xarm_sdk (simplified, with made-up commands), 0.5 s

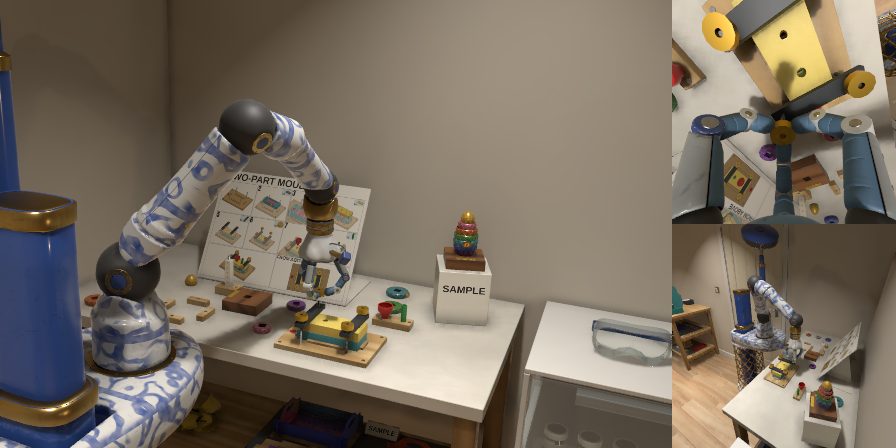R 441 -208 88, 1 -1 -100, -51 86 -1, 22, tips 0 -20 132, 16 9 132, -16 9 133. Base. Camera -926 -797 708, 89 36 -29, 39 -92 4
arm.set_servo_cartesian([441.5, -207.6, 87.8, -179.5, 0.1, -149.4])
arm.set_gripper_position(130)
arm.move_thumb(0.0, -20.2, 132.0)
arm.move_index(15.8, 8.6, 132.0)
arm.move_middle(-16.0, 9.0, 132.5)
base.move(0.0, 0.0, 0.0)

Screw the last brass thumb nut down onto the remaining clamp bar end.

arm.set_servo_cartesian([441.4, -207.5, 82.7, -179.6, 0.1, -148.7])
arm.set_gripper_position(41)
arm.move_thumb(0.0, -17.1, 130.3)
arm.move_index(10.4, 5.3, 128.6)
arm.move_middle(-9.8, 5.8, 128.9)
base.move(0.0, 0.1, 0.0)
